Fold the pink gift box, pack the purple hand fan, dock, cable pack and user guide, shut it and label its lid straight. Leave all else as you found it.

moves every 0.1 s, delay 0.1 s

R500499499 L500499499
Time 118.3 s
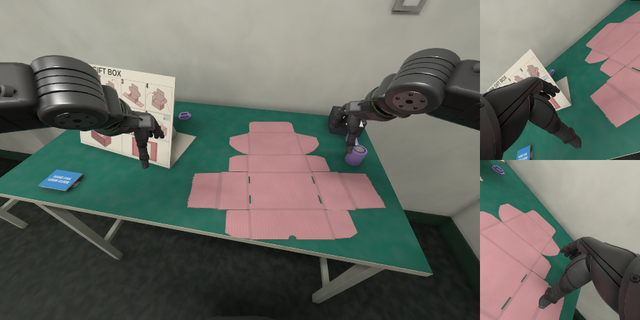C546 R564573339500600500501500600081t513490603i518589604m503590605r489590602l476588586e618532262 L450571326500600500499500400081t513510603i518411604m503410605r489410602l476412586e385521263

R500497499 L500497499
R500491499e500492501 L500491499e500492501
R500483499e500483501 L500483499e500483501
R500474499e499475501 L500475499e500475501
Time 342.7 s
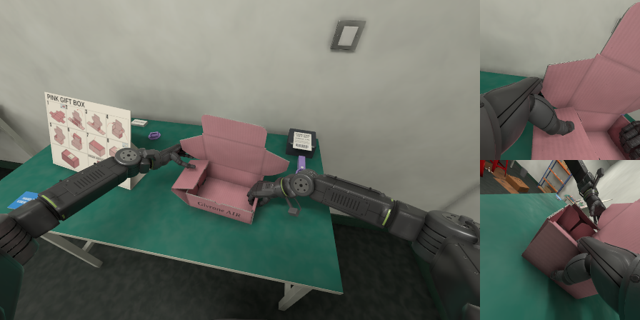C546 R514643334480598506406479528005t513530605i518548604m503548605r489548602l477552591e599589279 L461616362586550492485509401045t513489605i518431606m503431605r490432602l477430592e392584276

Li500508499
R501517498 Li500509499
Lm500504500
hold
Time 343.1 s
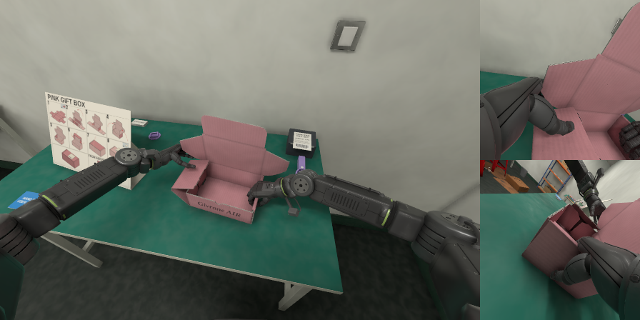C546 R514643334480598506406479528005t513530605i518548604m503548605r489548602l477552591e599589279 L461617362586550492485509401044t513489605i518432605m504432606r490432602l477430592e393584276

hold
hold
Lm500503499
hold
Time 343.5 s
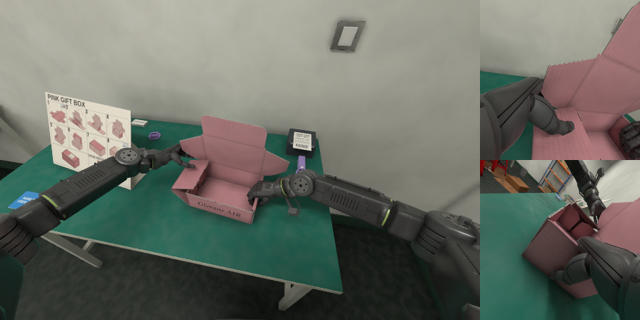C546 R514643334480598506406479528005t513530605i518548604m503548605r489548602l477552591e599589279 L461616362586550492485509401044t513489605i518433605m504433606r490432602l477430592e393584276

R501512499
R501508499e499500501
R501504499
R501501499
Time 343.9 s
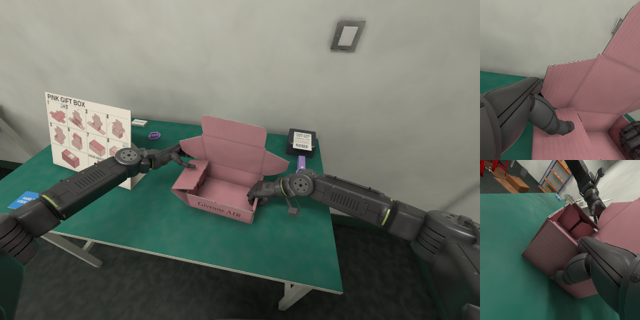C546 R514643334481598506406480528005t513530605i518548604m503548605r489548602l477552591e599588280 L461617362586550492485509401043t513489605i518434605m504433605r490432602l477430592e393584276

Li499505500
Lm499501500
Lm499500500
Li500503500
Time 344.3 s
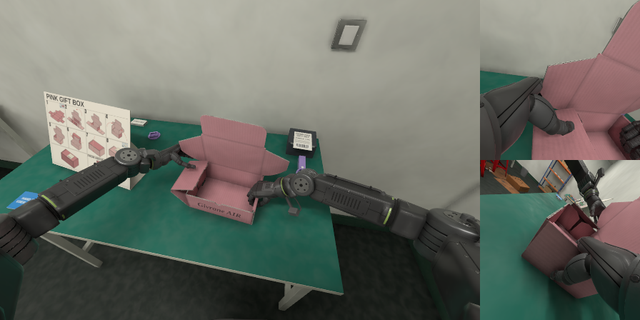C546 R514643333481598505406480528005t513530605i518548604m503548605r489548602l478552591e599588279 L461617362586550491485509401042t513489605i517435605m503434605r490432602l477430592e392583275

Lm500499501
hold
Li500502499m501499500
L501500500
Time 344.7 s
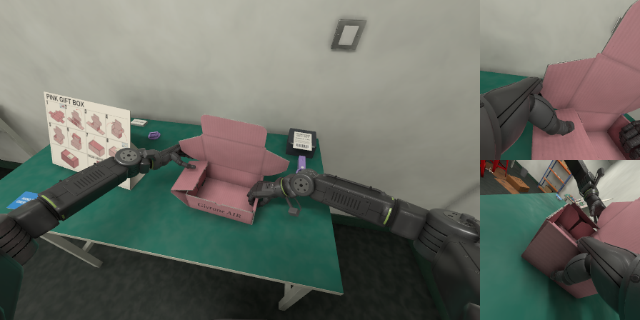C546 R514643333481598505406480528005t512530605i518548604m503548605r489548602l478552591e599588279 L461617361586550491485509402042t513489605i517434605m503433606r490432602l477430592e392583275

R500502499 L502499506m500499500
L501497514i500502500m500499500
L499496520i500501500
Rr501496498l499502501 L495497522i500498501
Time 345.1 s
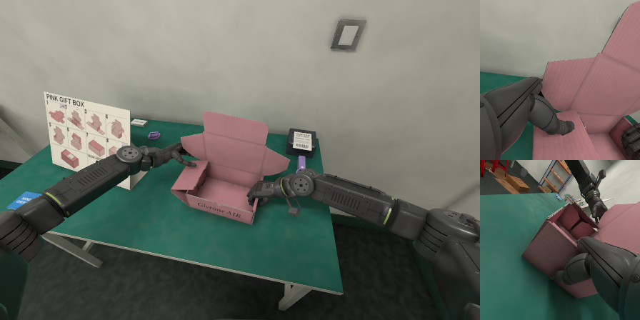C546 R514643333480598505406480528005t512530605i518548604m503548605r489548602l478552591e599588279 L461616365586550491484509402042t513489605i517436605m503432605r490432602l477430592e395584278

Rr501493497l499503501 L495498516i500497501
Rl498504501 Li500497500
Rl499504500
Rl499502500
